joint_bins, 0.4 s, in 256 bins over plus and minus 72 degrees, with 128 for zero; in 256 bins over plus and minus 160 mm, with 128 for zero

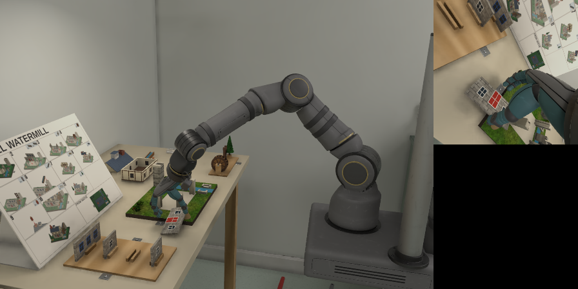R joints 13 40 48 90 -63 55 51, 539 141 48, -20 -23 -95, 98 3 -21, 64, tips 12 1 105, 20 77 105, 5 77 106. Torso joints 506. Base. Camera 155 1111 566, 25 -92 -30, -97 -26 1

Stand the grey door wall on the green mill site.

127 129 125 133 124 123 134 201 128 128 128 128 128 128 128 128 128 128 128 128 128
